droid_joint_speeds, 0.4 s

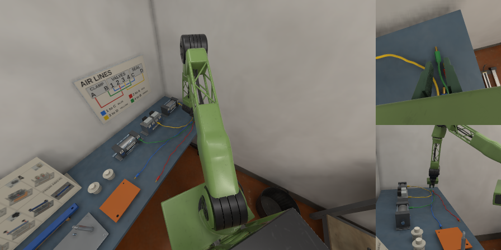R joints 13 56 116 50 -32 -10, 831 -279 40, 34 -50 -80, -82 -57 0, 24. Torso joints 805. Base. Head -23 47. Camera 14 163 877, 63 -27 -73, -39 -92 0

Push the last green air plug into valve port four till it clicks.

[0.01, 0.02, -0.03, 0.00, 0.01, -0.01, 0.76, -0.001, 0.000, 0.000, 0.000, 0.00, 0.00]
